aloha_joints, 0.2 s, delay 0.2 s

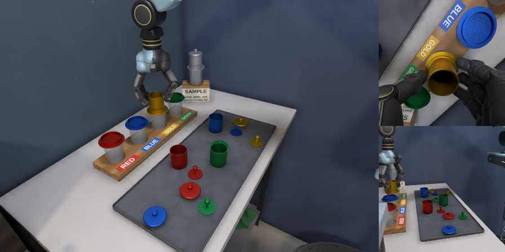R joints -4 49 13 81 -12 50 -24, 826 181 147, 1 2 -100, 71 70 2, 55, tips 0 -38 176, 30 33 178, 0 40 179, -30 33 178. Torso joints 610. Camera 217 680 530, 56 -62 -55, -75 -66 -2
[-0.078, 0.861, 0.235, 1.422, -0.207, 0.868, -0.417, 0.36, 0.000, -0.038, 0.176, 0.030, 0.033, 0.178, 0.000, 0.040, 0.179, -0.030, 0.033, 0.178, 0.610]

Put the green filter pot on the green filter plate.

[-0.072, 0.767, 0.247, 1.482, -0.192, 0.902, -0.413, 0.54, 0.000, -0.053, 0.176, 0.030, 0.051, 0.178, 0.000, 0.053, 0.178, -0.030, 0.051, 0.178, 0.610]
